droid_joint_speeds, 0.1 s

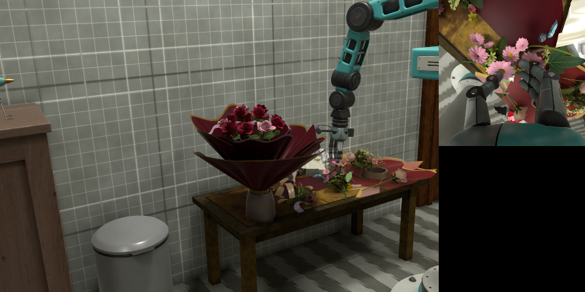R joints -14 95 76 -2 6 46, 483 127 119, 4 5 -100, 85 -53 1, 25, tips 0 -22 123, 19 18 123, 0 18 123, -19 18 123. Camera -714 1235 604, 86 -43 -25, -46 -89 -6

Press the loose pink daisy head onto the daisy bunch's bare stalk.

[-0.01, -0.02, 0.04, 0.00, -0.01, 0.01, 0.76, 0.000, 0.019, -0.009, 0.000, 0.000, 0.000, 0.000, 0.000, 0.000, 0.000, 0.000, 0.000]
